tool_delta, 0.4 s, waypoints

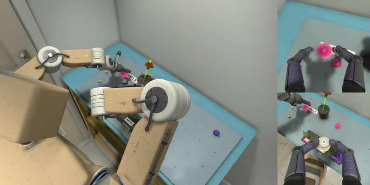R -64 705 524, 18 77 62, 96 0 -28, 25, tips 0 -20 146, 0 22 147. L -127 862 878, 28 77 57, 90 0 -44, 66, tips 0 42 146, 0 -41 147. Base. Camera 917, -3 78 63, 100 4 0

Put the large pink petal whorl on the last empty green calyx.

R493499508500500500486t500506498i500491498 L488500516500500500501t500500500i500500500 B500501501
